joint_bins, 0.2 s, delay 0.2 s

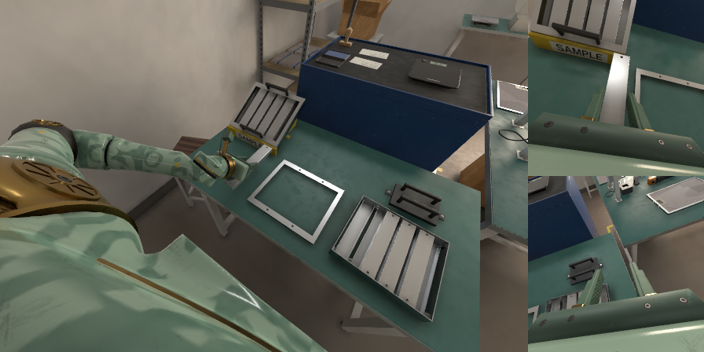R joints 29 60 -24 131 49 -91 -96, 527 -338 230, 80 -13 -58, -16 -99 0, 46. L joints 29 74 -59 125 11 -56 -82, 477 338 85, 80 -1 -60, -1 -100 0, 37. Torso joints 295. Base. Head 35 52. Camera 145 43 573, 50 35 -79, 57 -82 0

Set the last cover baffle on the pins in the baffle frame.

128 128 128 128 128 128 128 106 138 98 119 129 138 94 129 63 128 128 128 128 128 128
